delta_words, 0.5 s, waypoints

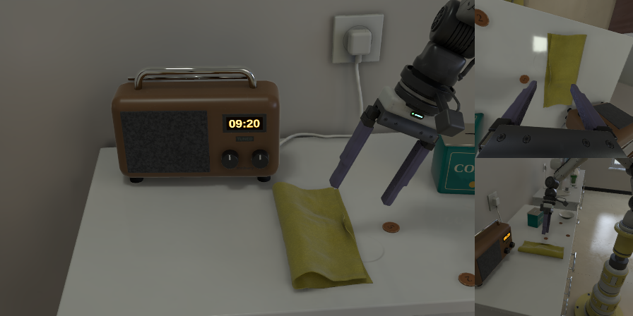R 162 455 695, -41 91 -2, -91 -41 -5, 70. Camera 1333, -1 50 86, 100 2 0

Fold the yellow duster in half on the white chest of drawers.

R right 2 up 39 tipright 12 open 10
